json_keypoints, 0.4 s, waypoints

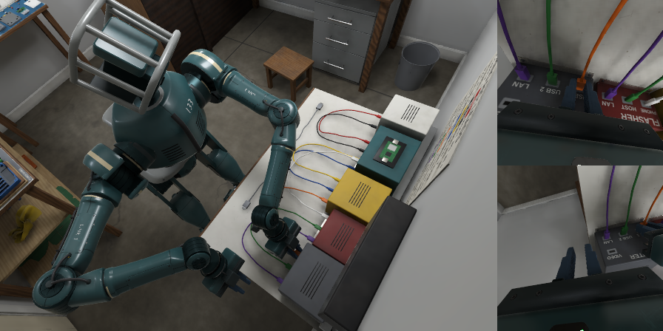R 496 -246 122, 48 2 -88, 0 100 3, 19. L 564 -70 46, 48 -1 -88, 0 100 0, 15. Base. Camera 672 -232 982, -39 31 -86, 80 58 -15
{"right": {"points": [438.8, -248.6, 227.2, 496.1, -265.2, 121.2, 496.0, -226.1, 122.3]}, "left": {"points": [507.1, -69.0, 151.2, 564.4, -52.2, 45.7, 564.2, -87.0, 45.8]}, "base": [0.0, 0.0, 0.000]}

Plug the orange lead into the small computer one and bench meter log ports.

{"left": {"points": [507.1, -68.9, 151.2, 564.4, -44.6, 45.7, 564.2, -94.4, 45.8]}, "base": [0.1, 0.0, 0.000]}
